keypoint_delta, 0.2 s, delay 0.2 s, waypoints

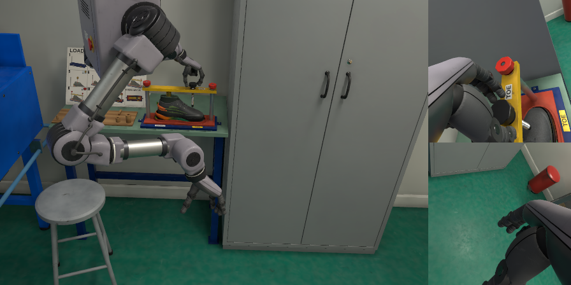R -12 809 944, -22 96 -20, 83 29 47, 96, tips 15 -12 123, 26 105 124, 5 106 125, -16 106 122, -40 102 103. L -71 699 1708, 0 100 -1, -91 -1 -42, 46, tips 15 -16 125, 23 -77 126, 5 -77 125, -11 -40 66, -27 -38 59. Base. Camera 1691, 2 51 86, 100 -4 0

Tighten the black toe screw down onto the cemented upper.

R501500500499500500499500500t500500500i500500500 L501500500519501473486499529t500501499i500500500m500500500r500499499l500500500 B501500500
